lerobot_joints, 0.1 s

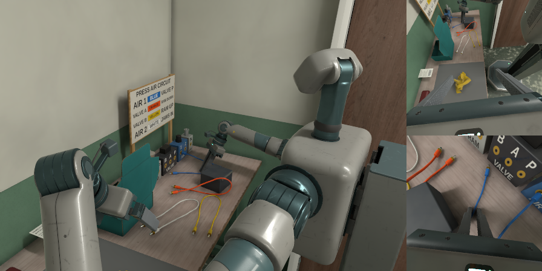R joints 38 46 -24 72 -110 81 -48, 691 -464 817, 27 34 -90, 77 -63 0, 16. L joints 8 73 35 125 126 -101 153, 367 386 1186, 16 -62 -77, -97 -26 0, 128. Torso joints 730. Base. Camera -88 813 1649, 48 -78 -39, -84 -54 5
{"right_j1.pos": 37.8, "right_j2.pos": 46.3, "right_j3.pos": -23.8, "right_j4.pos": 72.2, "right_j5.pos": -109.6, "right_j6.pos": 81.0, "right_j7.pos": -48.3, "right_grip.pos": 12, "left_j1.pos": 8.4, "left_j2.pos": 72.8, "left_j3.pos": 35.0, "left_j4.pos": 124.8, "left_j5.pos": 126.1, "left_j6.pos": -101.3, "left_j7.pos": 152.6, "left_grip.pos": 100, "t1.pos": 729.7, "forward.pos": 0.0, "left.pos": 0.0, "turn_left.pos": 0.0}

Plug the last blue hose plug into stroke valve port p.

{"right_j1.pos": 41.7, "right_j2.pos": 43.3, "right_j3.pos": -25.9, "right_j4.pos": 67.2, "right_j5.pos": -107.5, "right_j6.pos": 82.7, "right_j7.pos": -58.1, "right_grip.pos": 12, "left_j1.pos": 8.4, "left_j2.pos": 72.8, "left_j3.pos": 35.1, "left_j4.pos": 124.8, "left_j5.pos": 126.2, "left_j6.pos": -101.3, "left_j7.pos": 152.6, "left_grip.pos": 100, "t1.pos": 729.8, "forward.pos": -0.2, "left.pos": 0.1, "turn_left.pos": 0.0}
